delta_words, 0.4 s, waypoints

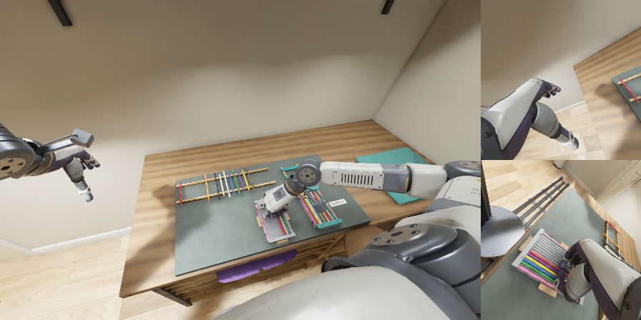R 130 601 304, 10 99 2, -96 10 -26, 0, tips 18 37 106, 19 53 107, 7 44 64, -10 41 58, -22 41 52. L -391 361 284, 0 100 0, 42 0 -91, 96, tips 15 12 123, 21 -106 124, 4 -106 125, -13 -107 122, -28 -104 102. Base. Camera 1430, 0 71 70, 100 0 0

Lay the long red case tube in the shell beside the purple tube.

R right 1 down 1 near 3 tipaway 0 open 1t500496500i500503500m500500500r500499500l501499500 L right 0 B500500500
